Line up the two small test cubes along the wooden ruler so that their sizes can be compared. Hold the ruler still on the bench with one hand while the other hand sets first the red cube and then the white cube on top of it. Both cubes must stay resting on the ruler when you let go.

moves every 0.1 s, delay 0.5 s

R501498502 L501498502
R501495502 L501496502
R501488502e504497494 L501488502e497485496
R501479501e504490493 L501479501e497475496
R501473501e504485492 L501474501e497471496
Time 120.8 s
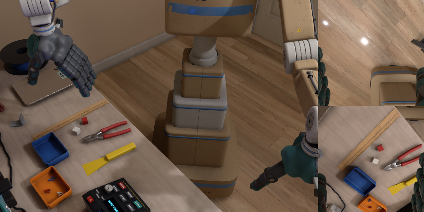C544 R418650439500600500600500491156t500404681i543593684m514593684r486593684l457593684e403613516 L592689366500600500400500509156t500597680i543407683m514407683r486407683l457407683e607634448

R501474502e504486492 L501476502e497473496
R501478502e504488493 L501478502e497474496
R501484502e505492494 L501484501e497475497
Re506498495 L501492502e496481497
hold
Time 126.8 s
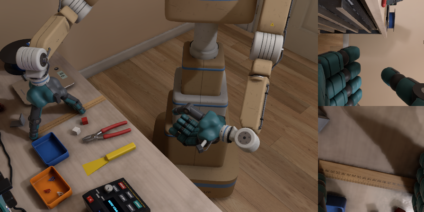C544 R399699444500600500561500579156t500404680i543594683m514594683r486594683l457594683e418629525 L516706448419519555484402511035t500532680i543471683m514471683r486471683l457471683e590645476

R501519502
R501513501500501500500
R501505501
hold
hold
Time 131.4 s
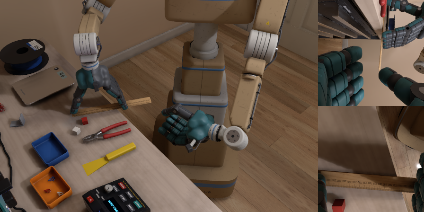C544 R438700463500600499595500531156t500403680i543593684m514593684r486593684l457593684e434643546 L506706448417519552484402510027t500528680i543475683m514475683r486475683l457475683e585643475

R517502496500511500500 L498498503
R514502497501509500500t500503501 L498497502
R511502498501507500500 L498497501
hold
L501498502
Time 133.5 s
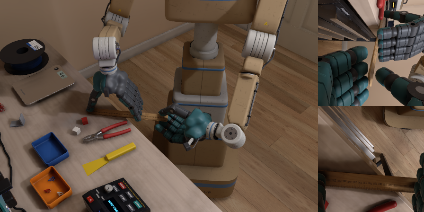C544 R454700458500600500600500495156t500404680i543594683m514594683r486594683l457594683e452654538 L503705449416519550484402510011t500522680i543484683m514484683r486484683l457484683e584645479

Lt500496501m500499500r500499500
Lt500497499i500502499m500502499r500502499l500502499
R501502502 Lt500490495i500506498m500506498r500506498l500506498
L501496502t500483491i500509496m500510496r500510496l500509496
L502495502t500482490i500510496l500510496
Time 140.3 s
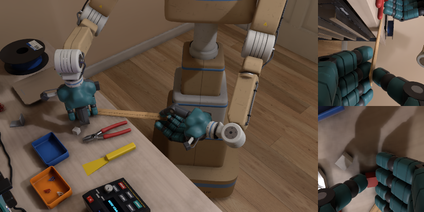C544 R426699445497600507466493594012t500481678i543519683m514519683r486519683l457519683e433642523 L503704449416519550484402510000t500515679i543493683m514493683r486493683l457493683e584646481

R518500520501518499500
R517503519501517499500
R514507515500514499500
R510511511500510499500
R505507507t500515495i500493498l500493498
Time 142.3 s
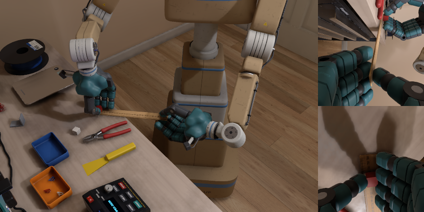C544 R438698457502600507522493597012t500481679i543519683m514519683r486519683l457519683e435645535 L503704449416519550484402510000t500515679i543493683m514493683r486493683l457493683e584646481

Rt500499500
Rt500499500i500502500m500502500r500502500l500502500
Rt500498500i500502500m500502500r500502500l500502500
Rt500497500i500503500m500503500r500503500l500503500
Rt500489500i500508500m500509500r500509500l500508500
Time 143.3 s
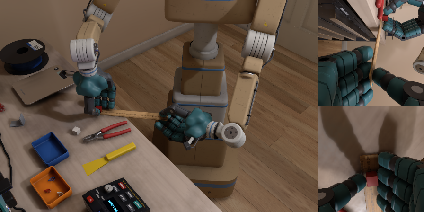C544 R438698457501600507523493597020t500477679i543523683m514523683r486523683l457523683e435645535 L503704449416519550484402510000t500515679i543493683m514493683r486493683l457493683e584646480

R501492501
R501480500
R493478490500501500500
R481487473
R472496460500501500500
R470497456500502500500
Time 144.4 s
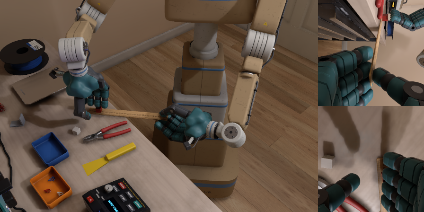C544 R431692447501600507524493597039t500467680i543531683m514531683r486531683l457531683e430640524 L503704449416519550484402510000t500515679i543493683m514493683r486493683l457493683e584646480

hold
R501507500
R501514499
R501514500
R501510501
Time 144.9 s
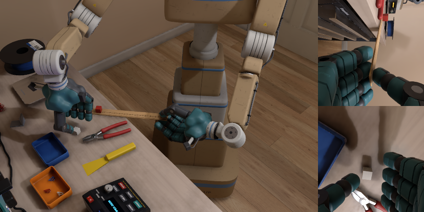C544 R421691433502600507526492596039t500466680i543531683m514531683r486531683l457531683e429635510 L503704449416519550484402510000t500515679i543493683m514493683r486493683l457493683e584646481

R501507502
R501505501
R501502501
hold
hold
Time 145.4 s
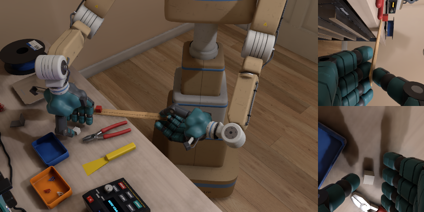C544 R421696432502600507526493596039t500466680i543531683m514531683r486531683l457531683e431637510 L503704449416519550484402510000t500515679i543493683m514493683r486493683l457493683e584646481

Rt500502500i500498500m500498500r500498500l500498500
Rt500507500i500492500m500492500r500492500l500492500
Rt500511500i500488500m500488500r500488500l500488500
Rt500511500i500489500m500489500r500489500l500489500
Rt500502500i500499500m500499500r500499500l500499500
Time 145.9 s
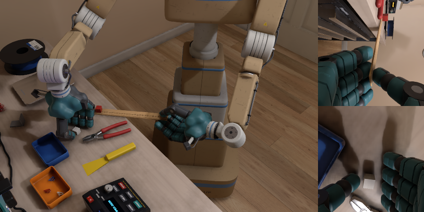C544 R421699432501600506526493596038t500467680i543531683m514531683r486531683l457531683e432638511 L503704449416519550484402510000t500515679i543493683m514493683r486493683l457493683e584646481

Rt500509497i500497499m500497499r500497499l500497499
Rt500516494i500493498m500493498r500493498l500493498
Rt500521492i500490497m500490497r500490497l500490497
hold
hold
R501496501t500514495
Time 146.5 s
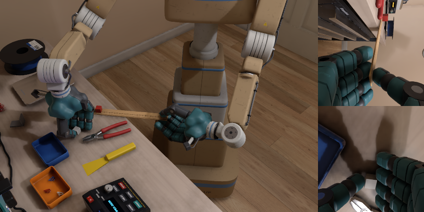C544 R421699432501600506526494596018t500476680i543520683m514520683r486520683l457520683e432638511 L503704449416519550484402510000t500515679i543493683m514493683r486493683l457493683e584646481

R501487501
R503479503t500513495i500494498m500494498l500494498
R514480512499498501500
R527488524499495501500t500512495
R535495533498494500500r500494498
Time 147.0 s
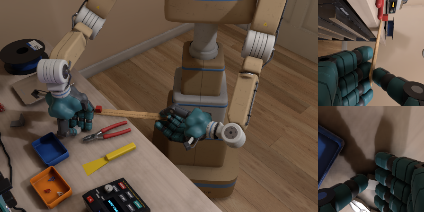C544 R421699432501600507526493596010t500482678i543518683m514518683r486518683l457518683e432638511 L503704449416519550484402510000t500515679i543493683m514493683r486493683l457493683e584646481

R537498536498494500500
R537500537498494500500
R536501535498495499500
R528505529498497499500
R519508521499498499500t500511496
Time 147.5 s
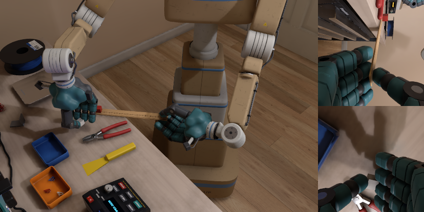C544 R426692437500600505523495597011t500481678i543518683m514518683r486518683l457518683e431639516 L503704449416519551484402510000t500515679i543493683m514493683r486493683l457493683e584646481

R510506511
R504501504
hold
hold
R500503501
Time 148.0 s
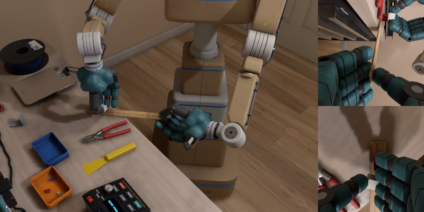C544 R443692453499600501514500599011t500481678i543518683m514518683r486518683l457518683e438647535 L503704449416519551484402510000t500515679i543493683m514493683r486493683l457493683e584646480

R499507501
R499508502
R499505502
R500502501
hold
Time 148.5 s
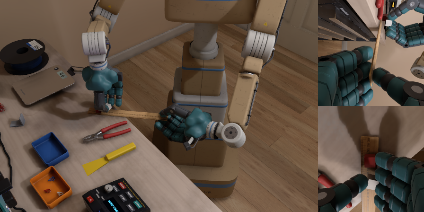C544 R446695457500600500513500599011t500481678i543518683m514518683r486518683l457518683e441648538 L503704449416519550484402510000t500515679i543493683m514493683r486493683l457493683e584646480

hold
Rt500506498i500497499m500497499r500497499l500497499
R501499501t500499500i500500501m500500501r500500501l500500501
Ri500501500m500501500r500501500l500501500
R501498501t500499500i500502500m500502500r500502500l500502500
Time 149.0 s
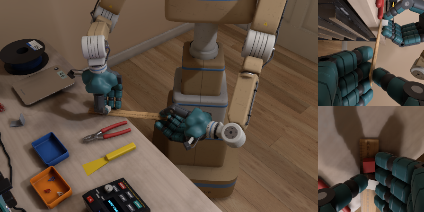C544 R445698458500600500512500599011t500481678i543518683m514518683r486518683l457518683e442649539 L503704449416519550484402510000t500515679i543493683m514493683r486493683l457493683e584646480

R501492501t500498499i500502499m500502499r500502499l500502499
R501485501t500498500i500503500m500503500r500503500l500503500
R501479501t500489501i500509500m500509500r500510500l500509500
R501477501500501500500t500482502i500514501m500514501r500516501l500514501
R501484501500506500500t500479501i500518500m500518500r500518500l500518500
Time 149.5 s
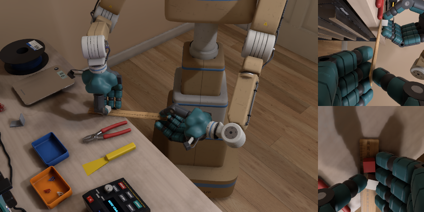C544 R445698458500600500513500599014t500479678i543519683m514519683r486519683l457519683e442649539 L503704449416519550484402510000t500515679i543493683m514493683r486493683l457493683e584646480

R503494501500511500500t500478501i500519500m500519500r500519500l500519500
R504499500500515500500t500478501i500519500m500519500r500519500l500519500
R505500500500518500500t500478501i500519500m500519500r500519500l500519500
R505500500500519500500t500478500i500518500m500518500r500518500l500518500 Lt500482492m500510495r500510495
R504499501500519500500t500479500i500518500m500518500r500518500l500518500
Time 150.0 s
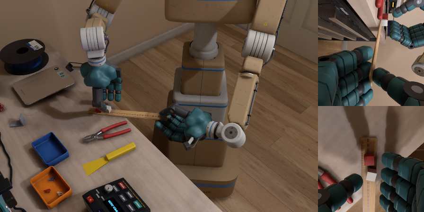C544 R445691458500600500513500599031t500472679i543528683m514528683r486528683l457528683e437646538 L503704449416519551484402510000t500515679i543493683m514493683r486493683l457493683e584646480

R504499501500519500500t500479500i500518500m500518500r500518500l500518500
R504499501500520500500t500479500i500518500m500518500r500518500l500518500
R505499501500519500500t500481499i500513500m500513500r500513500l500513500
R505499501499519500500t500479499i500516500m500516500r500516500l500516500
R504499501499519500500t500484499i500509501m500509501r500509501l500509501
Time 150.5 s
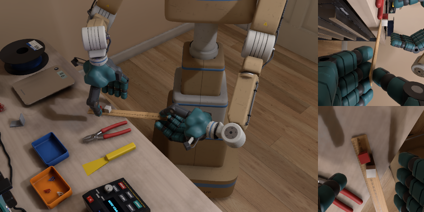C544 R447690458500600500544500590094t500440681i543560684m514560684r486560684l457560684e439647537 L503704449416519550484402510000t500515679i543493683m514493683r486493683l457493683e584646480

R504499501500519500500
R504499501501519500500i500507499m500507499r500507499l500507499
R504499500500519500500t500498500i500506499m500506499r500506499l500506499
R505499500500519500500
R505499501500519500500
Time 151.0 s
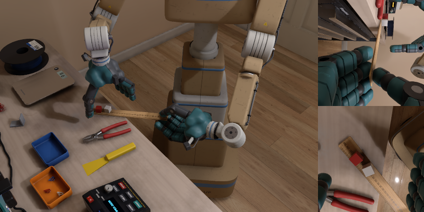C544 R449691458500600499573501568148t500411681i543585684m514585684r486585684l457585684e441648537 L503704449416519550484402510000t500515679i543493683m514493683r486493683l457493683e584646480

R504499501500519500500
R504499502500519500500
R504499501500519500500
R505499501500518500500
R504499501500515500500
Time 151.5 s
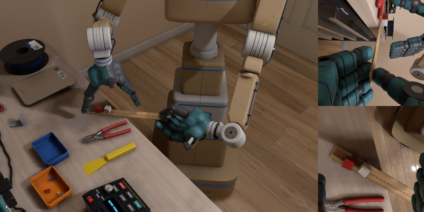C544 R451691458500600500593500537156t500403680i543593683m514593683r486593683l457593683e444650537 L503704449416519550484402510000t500515679i543493683m514493683r486493683l457493683e584646480

R503499501500512500500
hold
hold
R501498501500500500500
hold
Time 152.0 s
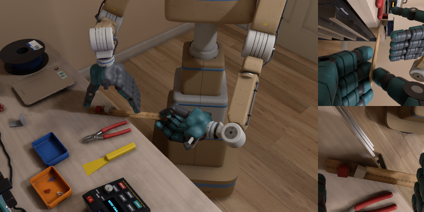C544 R453691458500600500600500503156t500403680i543593683m514593683r486593683l457593683e446651537 L503704449416519550484402510000t500515679i543493683m514493683r486493683l457493683e584646480

hold
R500509500
R500519500
R500521501
R500515501
R501507501
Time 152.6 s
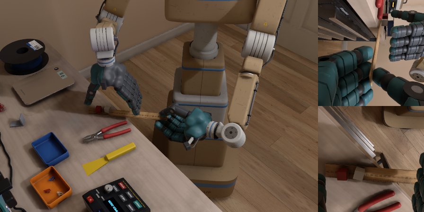C544 R453692458500600500600500494156t500403680i543593683m514593683r486593683l457593683e447652537 L503704449416519550484402510000t500515679i543493683m514493683r486493683l457493683e584646480

hold
R500502501500501501500
hold
Lt500486494i500507497m500508496r500508496l500507497
Lt500495498i500502499m500503499r500503499l500502499
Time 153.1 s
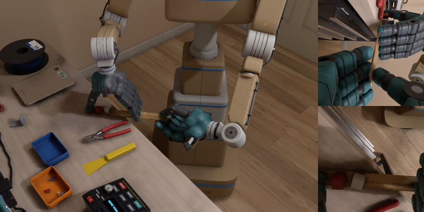C544 R453700457500600500600500494156t500403680i543594683m514594683r486594683l457594683e451653538 L503705449416519550484402510000t500515679i543493683m514493683r486493683l457493683e584646480

R501503501 L501498502t500501500i500499500m500499500r500499500l500499500
Lt500502500i500499500m500499500r500499500l500499500
R500502502500500501500 Lt500502500i500499500m500499500r500499500l500499500
R497502502500498501500t500501501r500499500 Lt500503500i500499499m500499499r500499499l500499499
R493501503500495500500 L502497501t500506500i500494499m500494499r500494499l500494499
R489501504501491500500 L510498499t500512500i500488499m500492498r500492498l500488499
R486501505501489500500t500501500 L519498496t500517501i500486500m500483499r500483499l500486500
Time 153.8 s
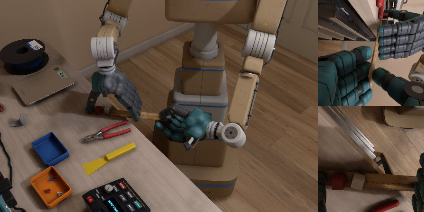C544 R452700457500600500600500494156t500403680i543594683m514594683r486594683l457594683e450653538 L504705449416519550484402510000t500516680i543491684m514491684r486491684l457491684e584646480

R485501505500488500500 L525498496t500520501i500481501m500483500r500483500l500481501
R484501505500488500500t500501500 L527498496500499500500t500521500i500483500m500482500r500482500l500483500
R484501506501488500500 L528499498t500521500i500481500m500481500r500481500l500481500
R484501506501488500500 L528499498t500515500i500486500m500486500r500486500l500486500
R484501505500488500500 L527498498t500508500i500491500m500491500r500491500l500491500
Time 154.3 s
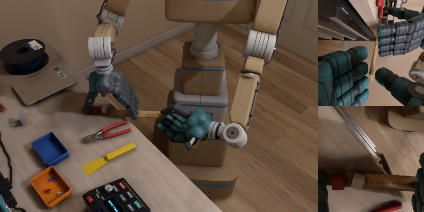C544 R449700458500600500600500504156t500403680i543593683m514593683r486593683l457593683e448652539 L506705449416519550484402510015t500523680i543482683m514482683r486482683l457482683e585646480

R483501505500488500500 L528498499t500503500
R482501505500489500500r500498501 L527498500
R481501505500489501500 L524497500500501500500
R481501504500488501500t500502501 L515497501
R480501504501488500500
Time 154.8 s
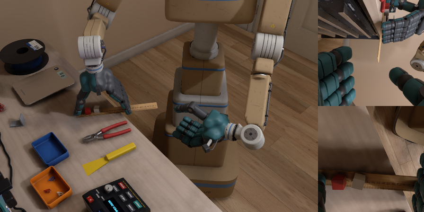C544 R440700460500600500597500526156t500403680i543594683m514594683r486594683l457594683e438646542 L520705446415519550483402510065t500548680i543456683m514456683r486456683l457456683e593649482

R478501503501488500500
R477501501500488501500r500497501
R475501500500488501500
R473501498500488500500
R471502495500489500500 L501499501
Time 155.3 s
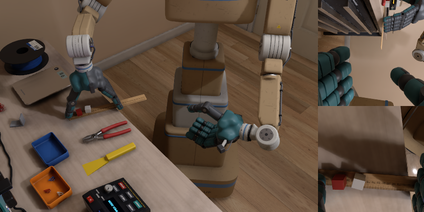C544 R431700461500600499589500546156t500404680i543594683m514594683r486594683l457594683e429640544 L531704446416520550483402510069t500549680i543454683m514454683r486454683l457454683e600650484

R470502491500491501500
R470501487500494501500
R471502483500496501500r500496501
R473502481
R476501482
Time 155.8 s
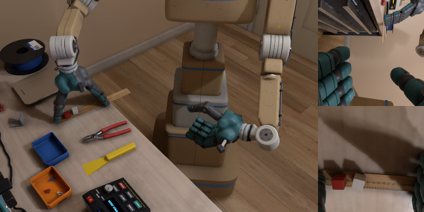C544 R417700460500600500576500565156t500404680i543594683m514594683r486594683l457594683e421632544 L531704446416519550483402510069t500549680i543454683m514454683r486454683l457454683e600650484

R481502485
R487501490
R494494495
R498486499r500496502
R500474500t500501501r500497501
